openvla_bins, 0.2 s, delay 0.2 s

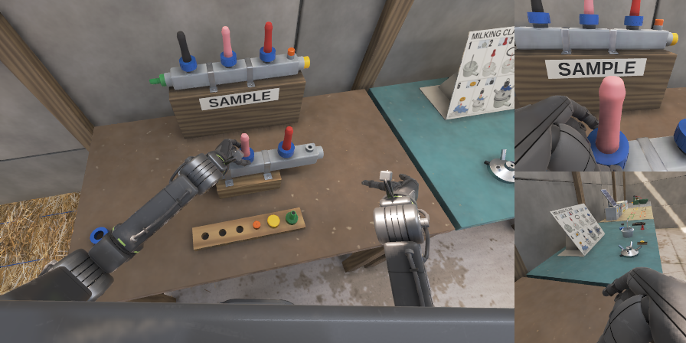R 316 20 607, -15 -26 95, 98 -16 11, 60, tips 13 -11 103, 13 88 104, 5 37 62, -9 33 55, -18 32 51. L -37 -45 699, 62 19 76, 37 79 -49, 24, tips 14 -16 104, 15 -69 105, 6 -37 60, -9 -33 54, -18 -33 48. Base. Head 1 58. Camera 711, 0 -53 -85

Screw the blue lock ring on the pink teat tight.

128 128 128 128 128 128 189 128 128 128 128 128 128 128 128 128 128 128 128 128 128 128 127 128 128 129 141 152 29 128 128 128 128 128 128 128 128 127 128 128 127 128 128 127 128 128 128 128 128
